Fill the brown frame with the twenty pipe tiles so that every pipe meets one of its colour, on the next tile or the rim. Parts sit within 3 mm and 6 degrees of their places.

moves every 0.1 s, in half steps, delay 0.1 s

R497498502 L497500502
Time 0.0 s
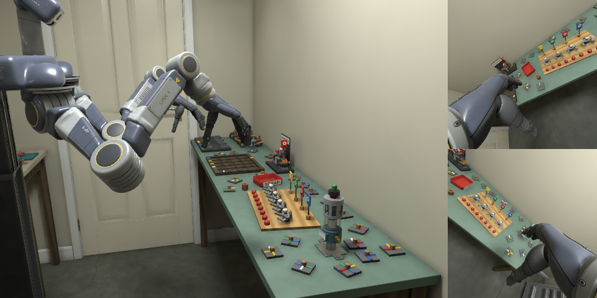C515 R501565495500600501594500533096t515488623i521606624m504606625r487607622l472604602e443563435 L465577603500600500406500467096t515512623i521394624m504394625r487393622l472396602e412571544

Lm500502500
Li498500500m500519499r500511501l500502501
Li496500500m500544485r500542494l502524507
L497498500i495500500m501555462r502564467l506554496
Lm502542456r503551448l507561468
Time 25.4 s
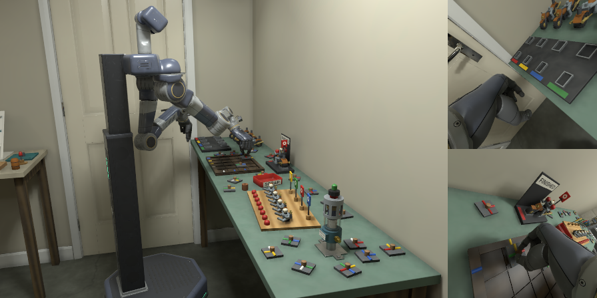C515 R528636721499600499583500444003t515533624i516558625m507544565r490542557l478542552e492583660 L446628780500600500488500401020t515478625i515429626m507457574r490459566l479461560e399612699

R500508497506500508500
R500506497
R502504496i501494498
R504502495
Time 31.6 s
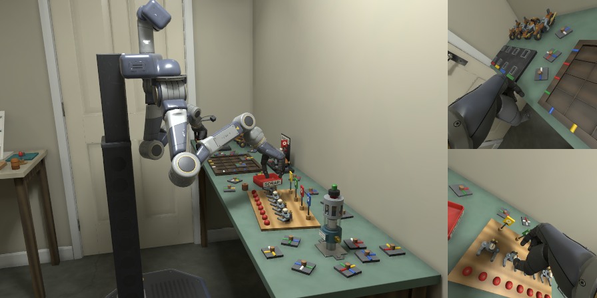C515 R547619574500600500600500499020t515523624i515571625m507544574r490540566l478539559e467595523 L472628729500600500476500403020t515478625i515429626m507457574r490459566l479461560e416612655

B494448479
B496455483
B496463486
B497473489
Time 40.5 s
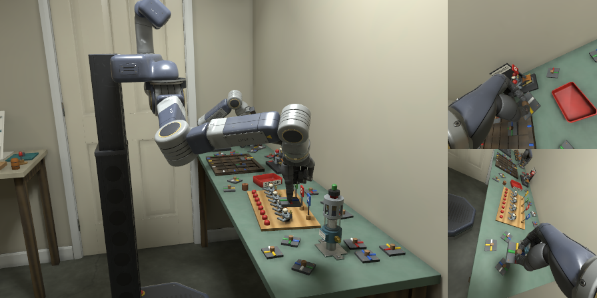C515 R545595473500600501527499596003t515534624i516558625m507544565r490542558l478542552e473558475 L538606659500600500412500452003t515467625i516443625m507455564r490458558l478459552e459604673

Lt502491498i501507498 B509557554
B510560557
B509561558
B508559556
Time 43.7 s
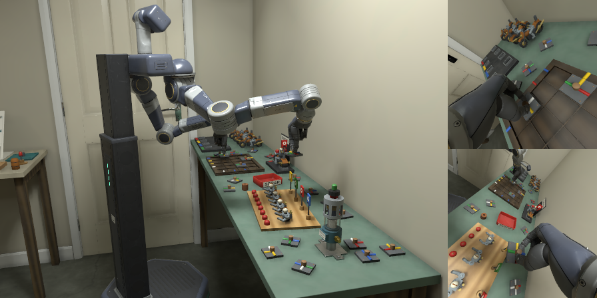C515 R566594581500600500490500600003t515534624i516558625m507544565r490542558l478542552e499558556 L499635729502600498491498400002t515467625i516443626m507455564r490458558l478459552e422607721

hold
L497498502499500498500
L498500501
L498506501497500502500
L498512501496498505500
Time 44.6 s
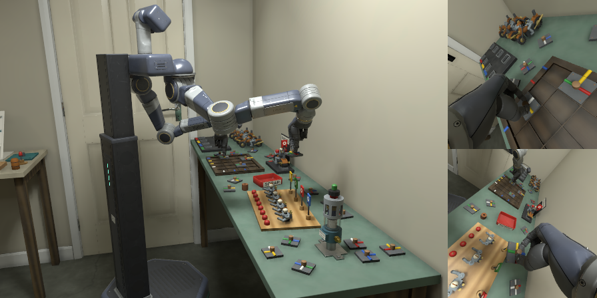C515 R567594581500600500490500600003t515534624i516558625m507544565r490542558l478542552e499558556 L499638729499600496492496400002t515467625i516443626m507455564r490458558l478459552e423607721

L501502504505500497500e500498507
L497502500508500494500
L495502496508500494500
L495502496
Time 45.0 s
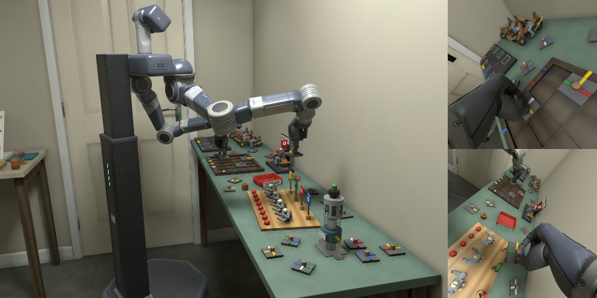C515 R566594581500600500490500600003t515534624i516558625m507544565r490542558l478542552e499558556 L500639729501600499492499400003t515467625i516444626m507455564r490458558l478459552e423607721

L495500496503500498500
L496500498
hold
hold
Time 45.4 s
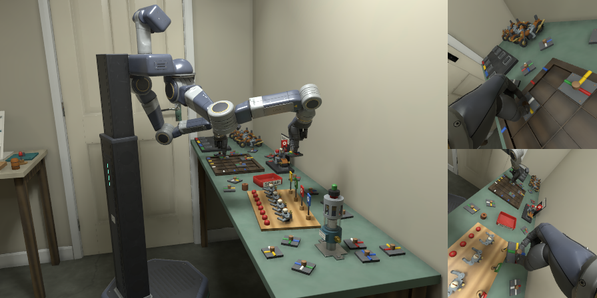C515 R567594581500600500490500600003t515534624i516558625m507544565r490542558l478542552e499558556 L499639729503600502492503400003t515467625i516443626m507455564r490458558l478459552e421607721

R490498517500494500500 L497498500t500496499i501504499
R483500534500488500500 Lt500501500i500501500
R475502555500484500500 Lt500502500i500499500
R468506572500478500500 L497496502t500503500i500498500
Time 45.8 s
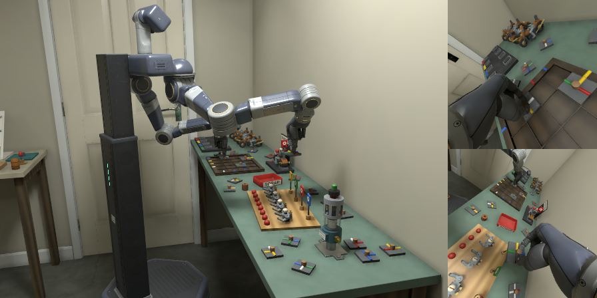C515 R565594585500600500486500599003t515534624i516558625m507544565r490542558l478542552e499559556 L499639729503600502492502400003t515467625i516442627m507455564r490458558l478459552e422607721

R461512591500472500500e506520513 Lt500504500i500497499
R455516606502466499500e513520518 L498494501t500507500i499490499m500500502r500500502l500500502
R451518611503464500500e518524526 L498484501t500510500i499487499m500502504r500500503l501502503
R452522612501464502500e526522533 L497474502t500506500m500503505r500501504l500501503
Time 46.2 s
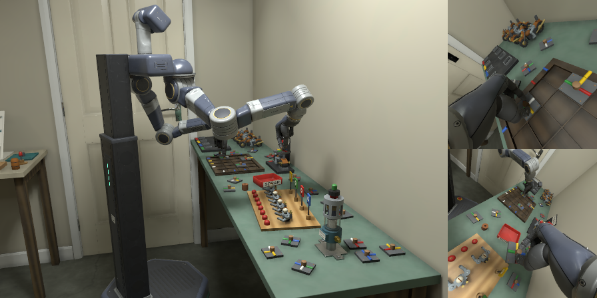C515 R557597604500600500465500594003t515534624i516558625m507544565r490542558l478542552e500564559 L499638729503600502492503400010t515472625i516439626m507455564r490458558l478459553e422607721

R452524612500466500500e531522540 L491468511t500502500i500495500m500502505r500500504l501502503
R452526612502466499500e534522545 L485466523498496501500i500499500m499499506l501502503
R453528610502464499500e539518551 L477468541498492501500r500500502l501501503
R453530610501464502500e540516560 L470472558498490501500m500500502r500500502l500500502
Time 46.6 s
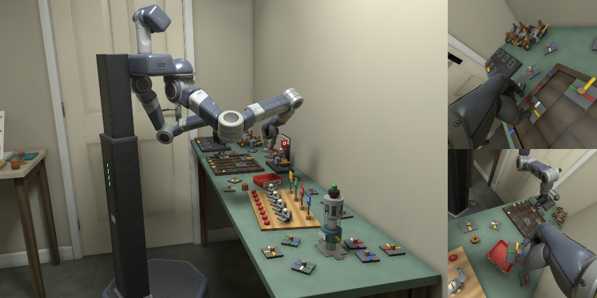C515 R547603630500600500441500581003t515534624i516558625m507544565r490542558l478542552e507569567 L498632731503600502493502400019t515478625i515429625m507458571r490458563l479461557e422606722

R452532612501466502500e541514569 L460482575498488501500m500499501
R452534612502466499500e540512574 L452494585500486503500r500501501l500500501
R451536611502464499500e541508582 L456500580500486503500m500499501r500501501
R454536611502464499500e539506593 L463500565498488501500
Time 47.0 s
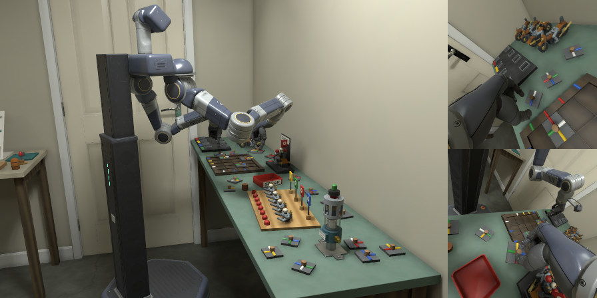C515 R537610654499600500421499562003t515534624i516558625m507544565r490542558l478542552e516572582 L490628747501600501502501400020t515478625i515428625m506457573r490459565l479461559e417607725

R454538611500466500500e533504602 L473500548498492501500r500501501
R453540610501466502500e526502609 L481500533500494500500
R453542610503464500500e517500618 L490500517
R454542608502466499500e508496622
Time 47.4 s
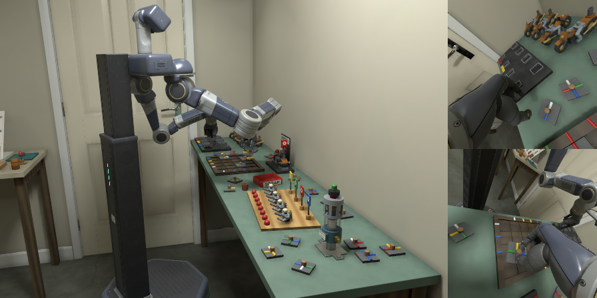C515 R527619679499600500408499538003t515534624i516558625m507544565r490542558l478542552e523573604 L484628759501600500509500400020t515478625i515428625m506456574r490460566l479461559e414608727

R458546593502470499500e496498613 L497498500
R465550576502476499500e486502598
R477546551502484499500e483504573
R486538529502490499500e486504546
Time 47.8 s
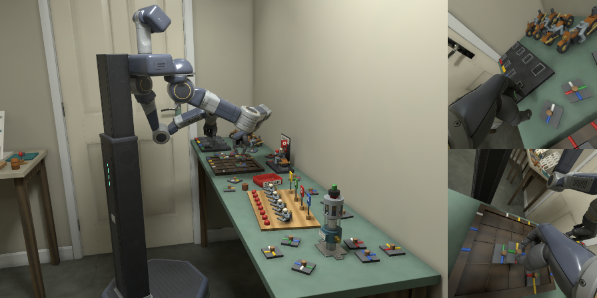C515 R519630701499600500401499516003t515534624i516558625m507544565r490542557l478542552e523573629 L484628760501600500509500400020t515478625i515428625m506456574r490460566l479461559e414608727

R494520512
R497504502
hold
hold
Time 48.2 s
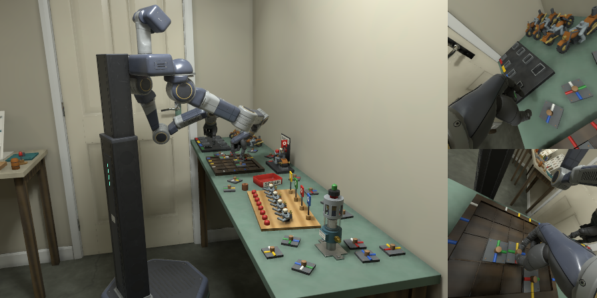C515 R517636705499600500401499511003t515534624i516558625m507544565r490542557l478542552e521573634 L484628760501600500509500400020t515478625i515428625m506456574r490460566l479461559e414608727

hold
hold
R498500504501500502500
R497502507503500500500
R498506504509500496500
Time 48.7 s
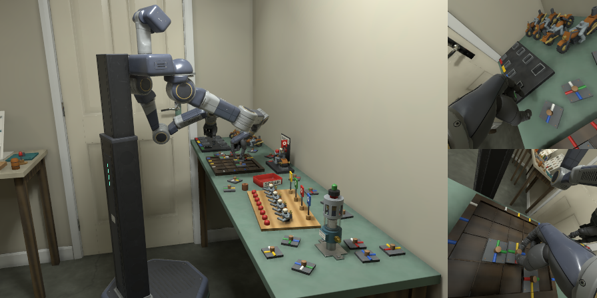C515 R517636705499600501401499512003t515534624i516558625m507544565r490542558l478542552e521574635 L484628759501600500509500400020t515478625i515428625m506456574r490460566l479461559e414608727

R499508498513500494500
R498508497508500494500
R498508497503500498500
R497504495
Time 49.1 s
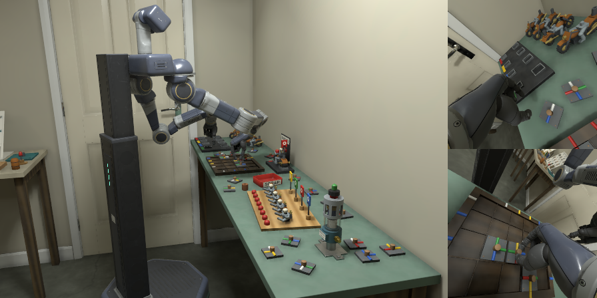C515 R517638706502600507401501512003t515534624i516558625m507544565r490542558l478542552e521575632 L484628759501600500509500400020t515478625i515428625m506456574r490460566l479461559e414608727

R495500493
R495502496495500503500
R499502498492500506500
R500502503492500506500
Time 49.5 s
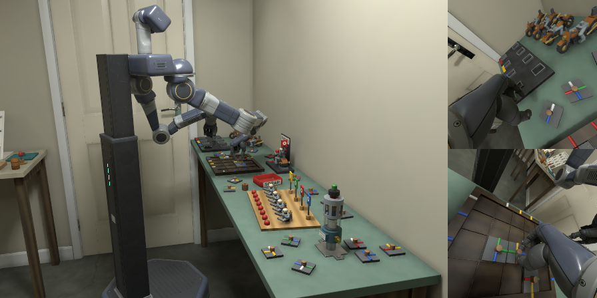C515 R517639705501600506401500512003t515533624i516558625m507544565r490542558l478542552e521576632 L484628759501600500510500400020t515478625i515428625m506456574r490460566l479461559e414608727

R500502503
R498500501497500500500
hold
hold
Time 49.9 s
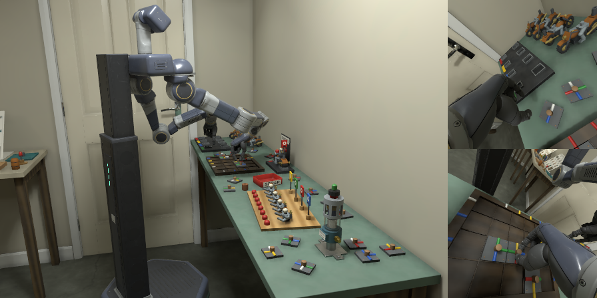C515 R517639706499600502401498512003t515533624i516558625m507544565r490542558l478542552e520575635 L484628760501600500509500400020t515478625i515428625m506456574r490460566l479461559e414608727

R500498500t501505499i500496499 L498486501500510503500
Rt500502500i500499500 L498472501499520506500
Rt500499500i500501500 L499458498500532507500
R497496500t500497500i500502500 L500448497501542509500
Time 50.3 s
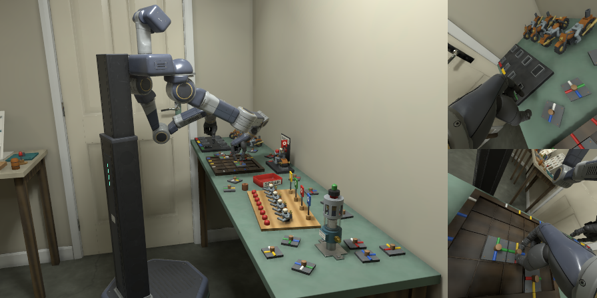C515 R517639706499600502401499512003t515533624i516558625m507544565r490542558l478542552e520575636 L484625760498600500502500400020t515478625i515428625m506456574r490460566l479461559e414607728

Rt500496500i500503500 L499444498502554513500
R499492498t500496500i499504500 L499442498503564515500
R498484497t500492500i499510500m500499503r500500503l500499502 L499450498508568514500
R498474497m500498504r500499504l501498505 L498462497509566513500e484490526
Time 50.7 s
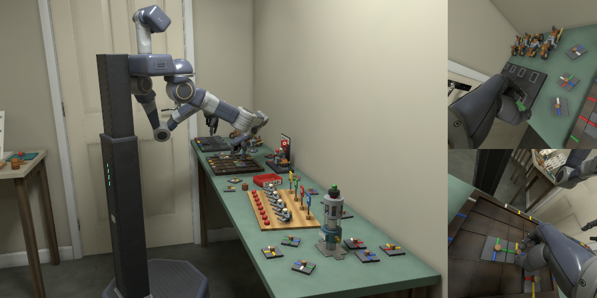C515 R517638706499600502401499512009t515529624i516561625m507544565r490542558l478542552e520575636 L484613760490599504463499407020t515478625i515428625m506456574r490460566l479461559e414605732

R499464491500502500500i500507500m500498505r500499503l500499504 L498474497508558511500
R500454486500506500500m499500506r500500502l500500503 L498484497506548508500
R499434471500516500500m499501505r500500502l500500502e518486453 L498492497506536505500
R499422454500524500500e520486427 L498496497505524504500
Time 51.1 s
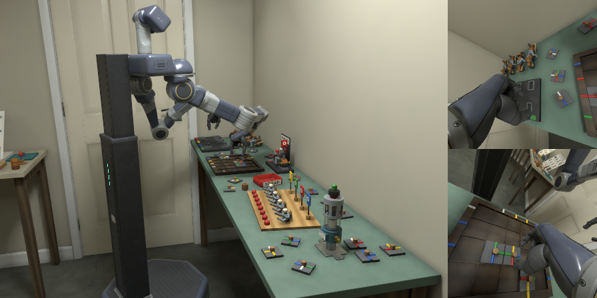C515 R517631705499600502401499514018t515523624i515571625m507542570r490541561l478540557e522573632 L483607760485598515426500433020t515478625i515428625m506456574r490460566l479461559e410604736

R500446431498536501500r500500502e508506401 L498498497503512500500
R498478418498544501500m500500501r500500502l501500501e491526386 L498500497500504500500
R498496428498538501500r500500502e481528403
R499498450500526500500e480520433 L500498500
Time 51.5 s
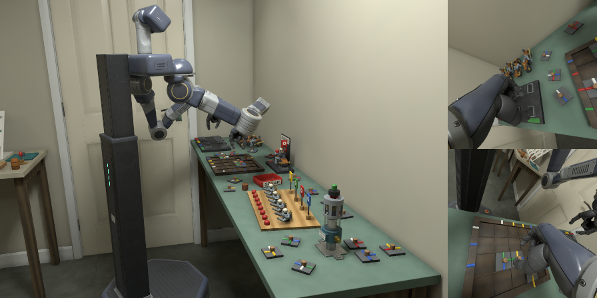C515 R517619691500600502408499539020t515523624i515571626m506543573r490541564l478540558e523574610 L483607760486597519419500442020t515478625i515428625m506456574r490460566l479461559e408605736

R497500475500514500500r500499501l500499501e489510466
Rr500499501
hold
hold
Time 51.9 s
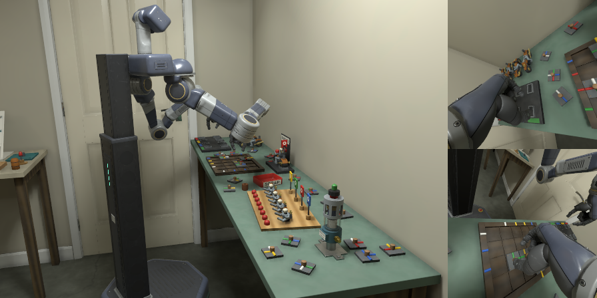C515 R517619684500600502414499551020t515523624i515571626m506543574r490540566l479539560e520577601 L484607760486597519419500442020t515478625i515428625m506456574r490460566l479461559e408604736

R499498498
hold
hold
R498500497 L496498498
hold
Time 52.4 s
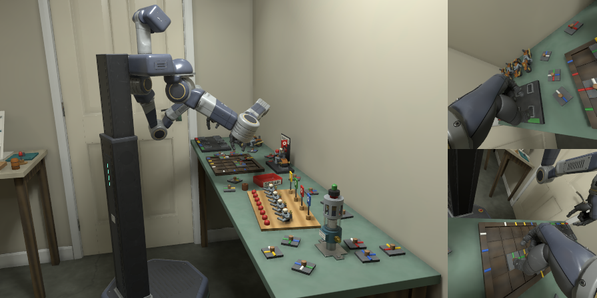C515 R517619684500600502414499550020t515523624i515571626m506543574r490540566l479539560e521577601 L483607760486597519419500442020t515478625i515428625m506456574r490460566l479461559e408604736

R499498498
hold
hold
B500498498
B500492490
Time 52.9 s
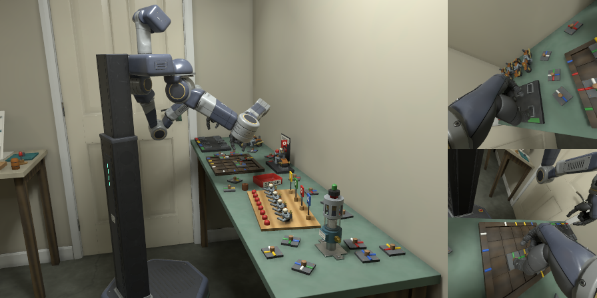C515 R518619684500600502414499550020t515523624i515571626m506543574r490540566l479539560e521577601 L483607759486597519419500442020t515478625i515428625m506456574r490460566l479461559e408604736

B500484479
B500475468
B499467458
B498460448
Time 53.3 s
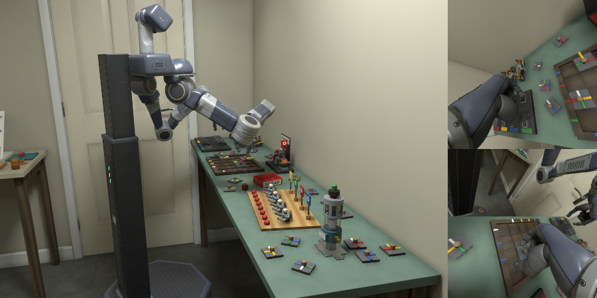C515 R524619669500600501418499557020t515523624i515571626m506543574r490540566l479539560e521577589 L496607747488597520415500448020t515478625i515428625m506456574r490460566l479461559e417604731

B498455441
B498450435
B497446429
B496443425
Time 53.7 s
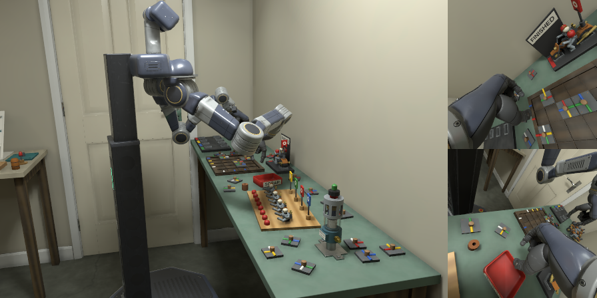C515 R538619629500600501430499571020t515523624i515571626m506543574r490540566l479539560e520577553 L525607711491597522406500465020t515478625i515428625m506456574r490460566l479461559e442604711

B496441424
B496441423
B496442424
B497444427
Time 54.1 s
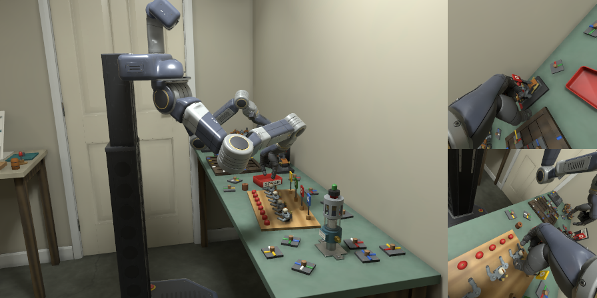C515 R543619576500600502449499586020t515523624i515571626m506543574r490540566l479539560e507577507 L549607659497597524401499488020t515478625i515428625m506456574r490460566l479461559e469604679

B497447432
B497452437
B498458445
B499464453
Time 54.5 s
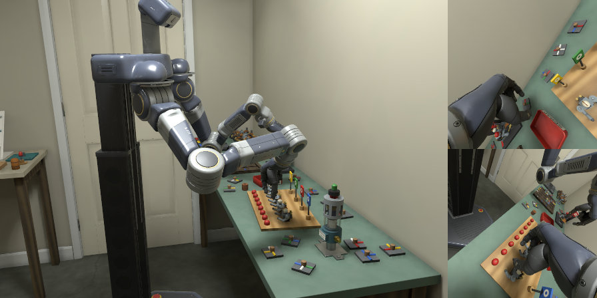C515 R537619530501600502467499595020t515523624i515571626m506543574r490540566l479539560e487577469 L560607610502597524400499509020t515478625i515428625m506456574r490460566l479461559e487604645

B499471462
B500479473
B500488484
hold
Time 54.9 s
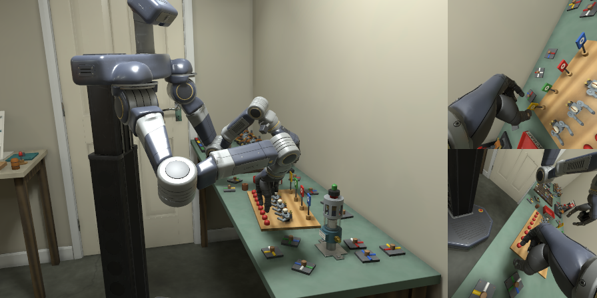C515 R530619508501600502478499597020t515523624i515571626m506543574r490540566l479539560e472577450 L562606584504597524402500519020t515478625i515428625m506456574r490460566l479461559e493604625

hold
hold
hold
hold
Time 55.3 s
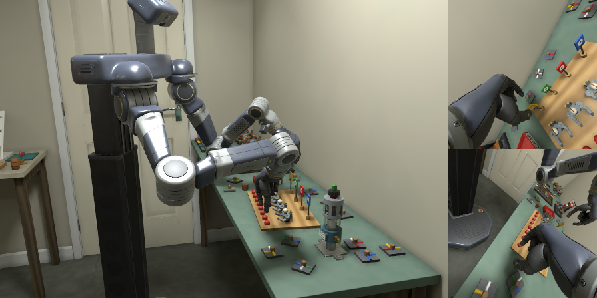C515 R530619508501600501478499597020t515523624i515571626m506543574r490540566l479539560e471577449 L562607585504597523402500519020t515478625i515428625m506456574r490460566l479461559e494604623

hold
hold
hold
R500498500 L501500502
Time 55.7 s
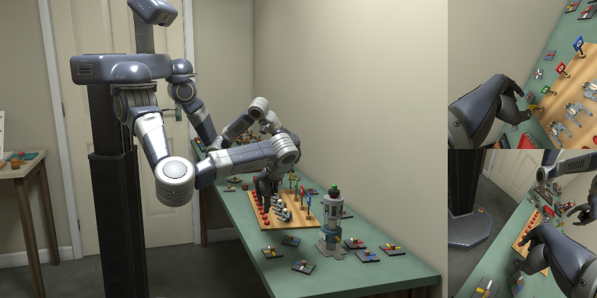C515 R530619507501600501478499598020t515523624i515571626m506543574r490540566l479539560e471577449 L562607584504597524402500520020t515478625i515428625m506456574r490460566l479461559e494604623

R506500488500508500500 L515502497
R514500471500516500500 L530506491
R524504454500526500500 L550514484
R532506438500534500500 L565522478500502500500
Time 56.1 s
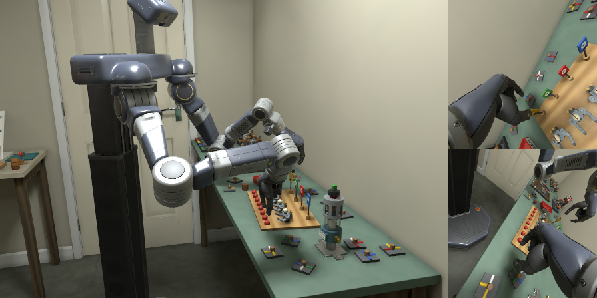C515 R532619503501600501486499599020t515523624i515571626m506543574r490540566l479539560e470577448 L567608583504597524402499520020t515478625i515428625m506456574r490460566l479461559e496603623

R541510422498542501500 L571532476
R549512409498550501500e484494487 L577542477
R551516405498552501500e487492489 L589558474499502498500
R550520408499550498500e494496495 L594572470
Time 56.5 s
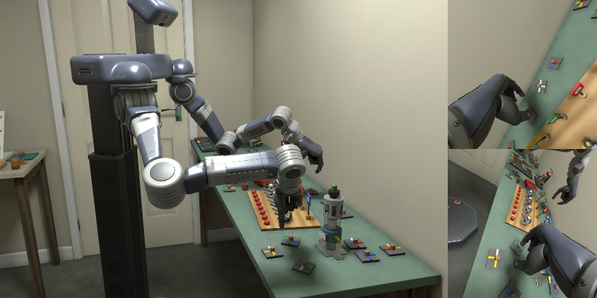C515 R542622485500600501521499598020t515523624i515571626m506543574r490540566l479539560e466577446 L584616577504597524402499520020t515477625i515428625m506456574r490460566l479461559e504599620

R544528420499544498500 L573572478
R534536434498536501500 L545560488
R522538458498526501500 L524542493499502496500
R513532476499516498500 L510524497
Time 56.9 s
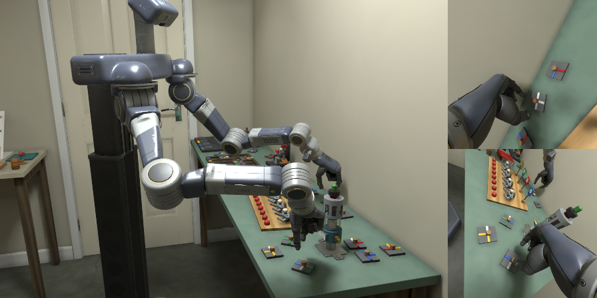C515 R551629468499600501550500587020t515523624i515571626m506543574r490540566l479539560e465577446 L599631572504597524402499521020t515477625i515428625m506456574r490460566l479461559e510594615

R503518490 L503510500
R499506498
hold
hold
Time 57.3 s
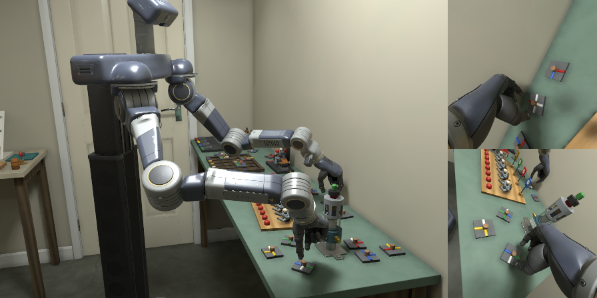C515 R553633465500600500554500584020t515523624i515571626m506543574r490540566l479539560e465579447 L600633572505597524402500522020t515477625i515428625m506456574r490460566l479461559e510595614

hold
hold
R498496504
R499496506
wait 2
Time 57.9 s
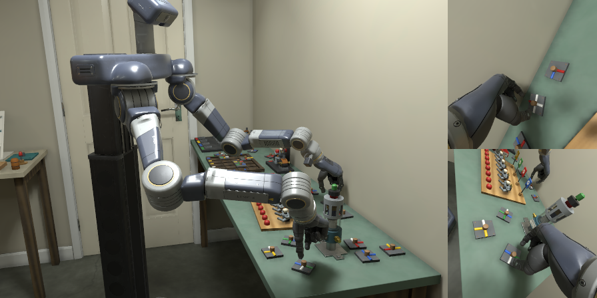C515 R553633466500600500554500584020t515523624i515571626m506543574r490540566l479539560e465579447 L600633572505597524402500522020t515477625i515428625m506456574r490460566l479461559e510595614

hold
R498514501500502500500t500505500i500495500 L497516502t500493500i500505500
R498530501 L496532501
R500534503i500494500 L496534501i500505500
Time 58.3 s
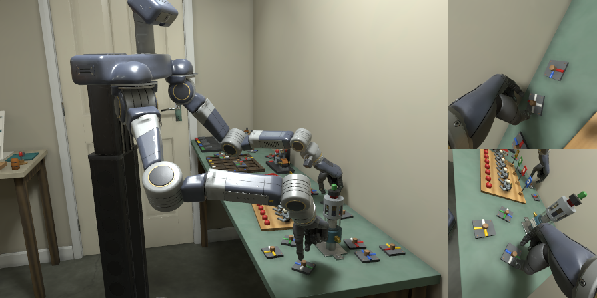C515 R553635466500600500555500584016t515525624i515569626m506543574r490540566l479539560e465579447 L599636572505597524402500522016t515474625i515431626m506456574r490460566l479461559e510595614

R500526503t500504500i500494500 L498528501t500494500i500506500
R498516501t500504500i500494500 L498518501i500505500
R498508501t500504500i500494500 L497508502t500494500i501506500
R498502501t500504500i501494500 Lt500494500i501506500
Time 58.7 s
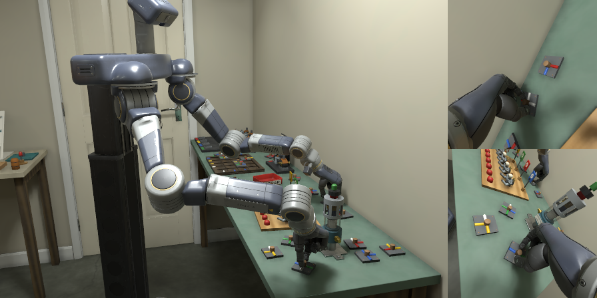C515 R553641466500600500555500584008t515530624i516562626m506543574r490540566l479539560e466582449 L599641572505597524402500522006t515468625i515437626m506456574r490460566l479461559e508596614

Rt500504500i501494500 Lt500494500i501506500
Rt500504500i501494500 Lt500497499i500503499
R498498501t500501500i500497499 Lt501493497i501507497m500500498r500499499l500499499
R498492501t500505498i501493497m500500499r500500499l500500499e503490493 L498492501t501492497i501508497m500500497r500500497l501500497
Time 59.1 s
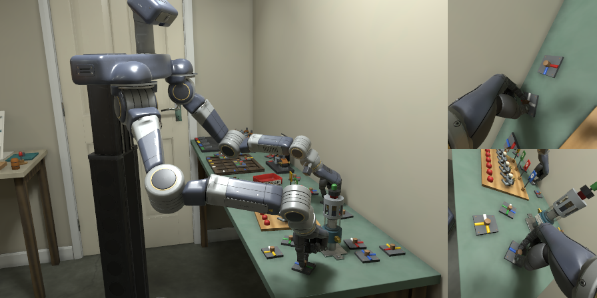C515 R553641466500600500555500584003t515532625i516558627m506543574r490540566l479539560e466582449 L599641572505597524402500522002t515465625i516440626m506456574r490460566l479461559e508596614

R498482501t500508497i501492496m500500497r500500497l501500497 L498480501t500491497i501509497
R498466501i501493497 L498466501i501508498m500500497r500500497l501500497e513486505
R497460502t501509498i501493498m500500497r500500497l501501497 L498462501m500500497r500500497l500500497
R497474502t501508498i501492498m500500497r500500497l501500497 L500474503t501491498m500500497
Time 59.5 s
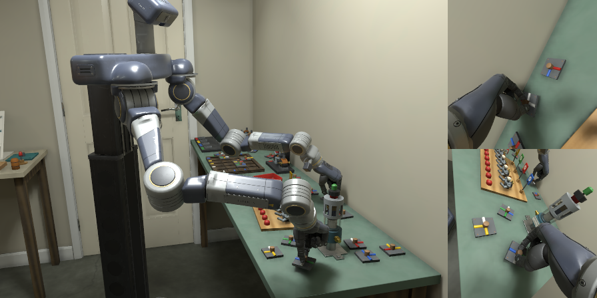C515 R553636466500600500555500584003t515533624i516557625m506543571r490540563l479539557e465580447 L599636572506597524402500522001t515464624i516440626m507456570r491460562l479461556e509595615

R497492502m500500497r500500497 Lm500500497r500500497l500499498
Rm500500497r500500497l500500498 L498498501
Lm500500497r499499498l500499499
R498494501m500500497r499501498l500501499 L497496502
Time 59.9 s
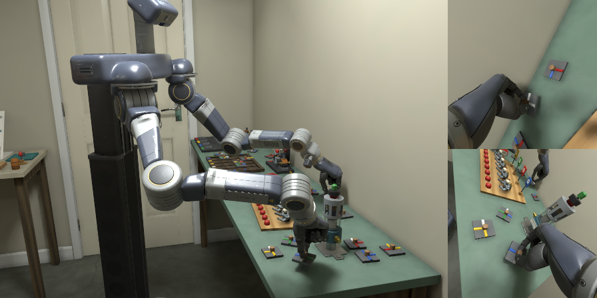C515 R553634466500600500555500584003t515533624i516557626m506544568r491540560l479539554e465579447 L599634572505597524402500522001t515464625i516440626m507456567r491460559l479460554e510595615

R496482501500502500500 L497488502
R494464499500504500500 L496480501m500500499r500499499l500499499
R490444497499508498500m500501498r500501499l500501499 L492466499
R487426495500510500500 L489452498
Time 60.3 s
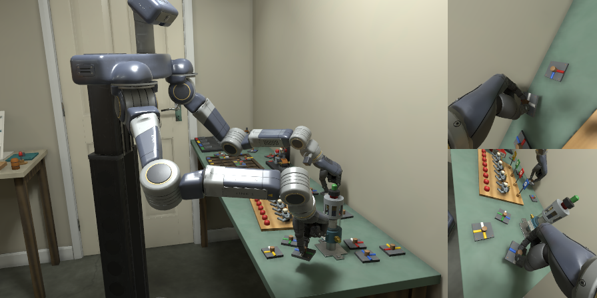C515 R552629465500600500556500583003t515533624i516557626m506544566r490540558l479540553e464578446 L599631572505597524402500522001t515464625i516440626m507456565r490459558l478459553e510594615

R477408492500518500500e476470473 L484426494
R468400486500528500500e461468469 L474408491
R447428474500546503500e431488475 L450408481
R429464465501562502500e402512486 L428422470
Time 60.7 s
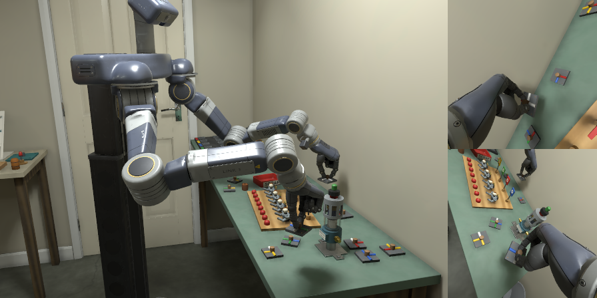C515 R547609462500600500570500571003t515533624i516557626m506545564r490541558l478541552e457572440 L594615570506597523402500522001t515464625i516440626m507456565r490459558l478459552e512592615

R421488461500570500500e391524499 L409454461
R421496461500570500500e399524510 L397486458
R432498467501562502500 L400500458
R444498473501552502500 L407502463
